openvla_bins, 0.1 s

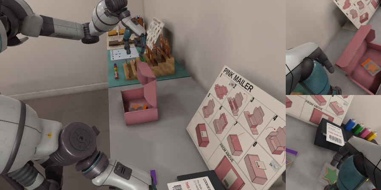R -14 295 584, 11 89 45, 97 0 -24, 55, tips 21 18 153, 30 92 154, 6 93 154. L -40 -217 1140, -7 87 50, -94 -22 25, 26, tips 22 -26 153, 22 -90 155, 8 -54 93. Base. Camera 571, -9 -89 -45

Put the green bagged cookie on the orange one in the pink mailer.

126 116 128 127 122 125 86 128 128 128 128 128 128 128 128 128 128 128 128 128 128 128 54 128 128 128 128 128 128 128 128 128 128 128 128
